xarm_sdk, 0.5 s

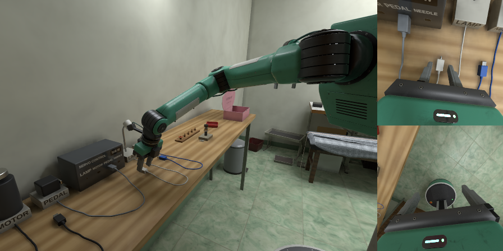R 571 -90 1109, 0 0 -100, 0 -100 0, 110. L 358 717 831, 25 23 -94, 68 -73 0, 40. Base. Camera -331 712 1216, 92 -24 -30, -25 -97 0
right.set_servo_cartesian([571.4, -90.2, 1108.7, 179.9, 0.1, -0.1])
right.set_gripper_position(850)
left.set_servo_cartesian([358.2, 717.2, 830.7, 179.8, -19.8, 43.2])
left.set_gripper_position(308)
base.move(0.0, 0.0, 0.0)

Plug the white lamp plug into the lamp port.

right.set_servo_cartesian([571.3, -90.3, 1108.8, 179.9, 0.1, -0.1])
left.set_servo_cartesian([362.0, 720.0, 818.9, 180.1, -20.3, 42.7])
base.move(0.1, 0.1, 0.0)
